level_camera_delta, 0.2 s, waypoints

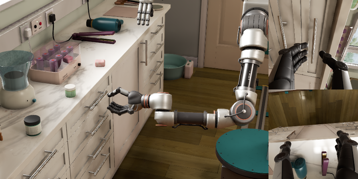R 63 697 2237, 0 100 0, -32 0 -95, 126, tips 0 -75 145, 23 74 147, 0 74 147, -23 74 147. L -105 920 1747, -94 13 31, -13 -99 4, 32, tips 0 26 145, 23 -24 147, 0 -24 147, -23 -24 147. Camera 958, 0 44 90, 100 1 0

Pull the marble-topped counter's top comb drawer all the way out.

R500500500500500500500 L463505511500500500491t500495500i500505500m500505500r500505500
